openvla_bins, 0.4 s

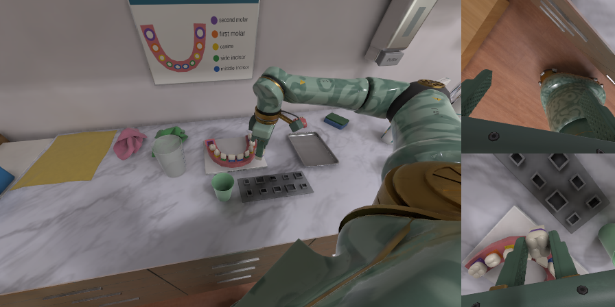R 100 -13 557, 0 70 71, -39 65 -65, 27. L -457 348 290, 0 71 71, 79 -44 43, 110. Base. Head -38 45. Camera 507, 0 -71 -71

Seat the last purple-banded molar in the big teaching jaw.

86 107 149 127 165 166 45 128 128 128 128 128 128 255 128 128 128 128 128
